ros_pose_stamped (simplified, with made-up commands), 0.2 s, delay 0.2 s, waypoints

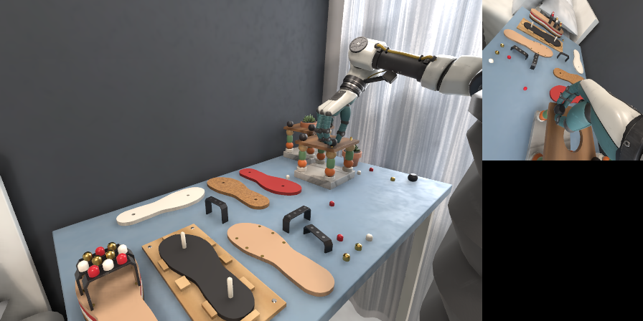R 476 -376 150, 0 0 -100, 41 91 -1, 19, tips 14 31 124, 24 65 125, 6 65 125, -10 40 65, -21 39 59. Base. Camera 128 296 346, 70 -63 -33, -68 -73 -4
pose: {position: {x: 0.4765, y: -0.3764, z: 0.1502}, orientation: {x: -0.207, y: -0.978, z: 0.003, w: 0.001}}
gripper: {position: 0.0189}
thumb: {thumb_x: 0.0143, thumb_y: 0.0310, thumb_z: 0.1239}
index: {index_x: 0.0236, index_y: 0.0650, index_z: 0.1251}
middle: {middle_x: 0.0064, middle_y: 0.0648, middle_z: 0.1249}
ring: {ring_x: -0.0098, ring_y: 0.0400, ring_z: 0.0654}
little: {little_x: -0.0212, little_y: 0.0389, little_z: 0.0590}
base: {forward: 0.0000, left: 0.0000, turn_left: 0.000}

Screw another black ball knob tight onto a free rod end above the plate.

pose: {position: {x: 0.4754, y: -0.3763, z: 0.1499}, orientation: {x: -0.579, y: -0.815, z: 0.002, w: 0.001}}
gripper: {position: 0.0011}
thumb: {thumb_x: 0.0186, thumb_y: 0.0608, thumb_z: 0.1116}
index: {index_x: 0.0211, index_y: 0.0485, index_z: 0.1186}
middle: {middle_x: 0.0053, middle_y: 0.0501, middle_z: 0.1173}
ring: {ring_x: -0.0097, ring_y: 0.0399, ring_z: 0.0604}
little: {little_x: -0.0202, little_y: 0.0390, little_z: 0.0559}
base: {forward: -0.0001, left: 0.0000, turn_left: -0.001}
